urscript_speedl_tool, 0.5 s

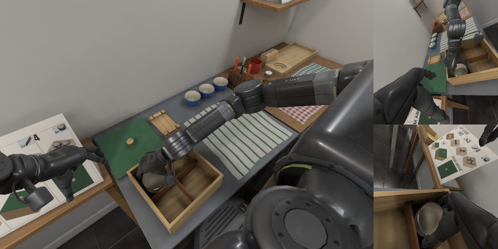R -135 634 294, 0 100 0, -100 0 5, 66, tips 15 -10 123, 15 98 125, 6 45 63, -10 43 56, -22 42 51. L -273 449 211, 1 100 1, -41 1 -91, 96, tips 15 12 123, 24 -105 125, 6 -107 125, -10 -40 66, -22 -39 60. Base. Camera 692, -1 75 66, 100 2 0

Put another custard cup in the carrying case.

speedl(in_tool([-0.018, -0.006, -0.172, 0.01, 0.01, -0.02]), a=5) # right
rq_move(65) # right
set_thumb([0.000, 0.000, 0.000]) # right
set_index([0.003, 0.017, -0.002]) # right
set_middle([0.000, -0.001, 0.018]) # right
set_ring([0.001, -0.004, 0.016]) # right
set_little([-0.001, -0.004, 0.010]) # right
speedl(in_tool([0.000, 0.000, 0.000, 0.00, 0.00, 0.00]), a=5) # left
rq_move(0) # left
set_thumb([0.000, 0.000, 0.000]) # left
set_index([0.000, 0.000, 0.000]) # left
set_middle([0.000, 0.000, 0.000]) # left
set_ring([0.000, 0.000, 0.000]) # left
set_little([0.000, 0.000, 0.000]) # left
set_base([0.000, 0.000, 0.000])
